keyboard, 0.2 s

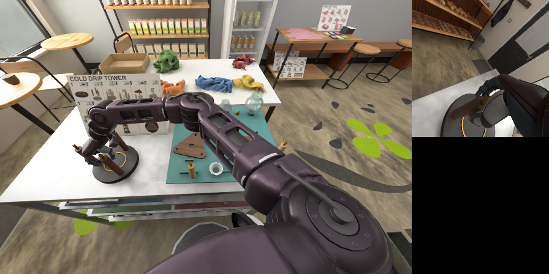R -364 442 244, 1 100 1, -90 1 -44, 32, tips 12 17 104, 20 61 105, 5 62 105, -8 34 55, -18 33 50. Base. Head -28 52. Camera 1399, 0 78 62, 100 0 0

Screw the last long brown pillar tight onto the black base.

> q17 x8 thumb 0 5 0 index 0 -4 0 middle 0 -4 0
